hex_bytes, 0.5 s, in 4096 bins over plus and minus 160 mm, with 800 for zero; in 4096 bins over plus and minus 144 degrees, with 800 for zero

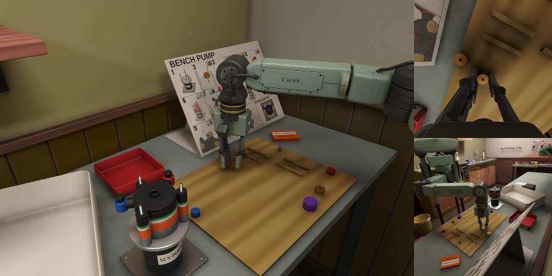R 58 425 655, 0 100 0, 92 0 -40, 22. Base. Camera 1237, -1 47 88, 100 2 0

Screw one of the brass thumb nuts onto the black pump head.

76B7E06418008007ABE47800800800
